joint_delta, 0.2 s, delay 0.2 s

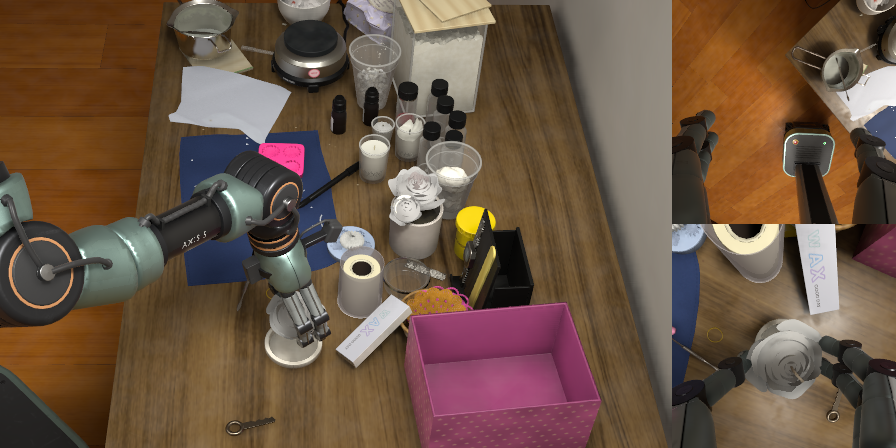R joints -15 38 93 31 -70 109, 372 -467 67, 14 -9 -99, -28 -96 5, 59, tips 0 -37 145, 12 42 147, -12 37 147. L joints 53 0 54 0 -107 90, 657 236 306, 0 0 -100, 0 -100 0, 126, tips 0 75 145, 12 -74 147, -12 -74 147. Torso joints 815. Camera -268 -1100 1185, 51 46 -73, 69 -73 3

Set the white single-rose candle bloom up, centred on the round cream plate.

R514479473486501487485t500505499i500495500m500495500
